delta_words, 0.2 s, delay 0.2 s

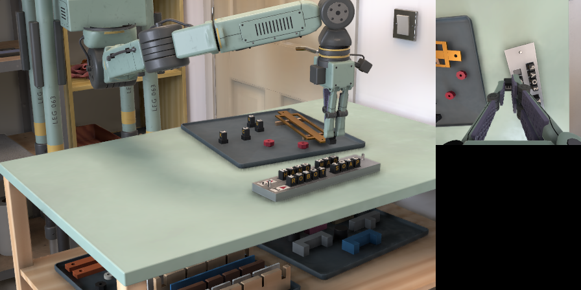R 231 442 1470, 0 100 1, 34 1 -94, 12. Base. Camera 534, -1 31 95, 100 2 0

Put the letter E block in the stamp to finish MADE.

R right 17 down 8 near 18 tipnear 1 ccw 15 close 4 B500500500
